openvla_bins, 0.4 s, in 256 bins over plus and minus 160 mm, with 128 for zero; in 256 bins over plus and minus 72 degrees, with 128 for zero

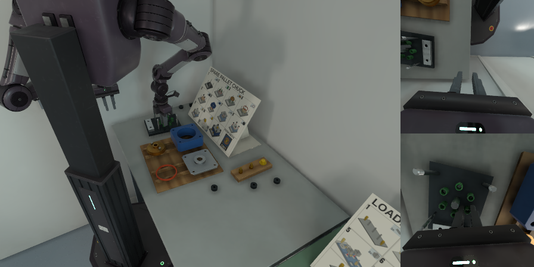R -191 -58 1391, 3 79 61, 61 47 -63, 15. L -435 -127 1272, 2 79 61, -91 26 -31, 23. Base. Camera 1590, -2 -79 -61

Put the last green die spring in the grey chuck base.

128 128 128 128 128 128 68 128 128 128 128 128 128 53 128 128 128
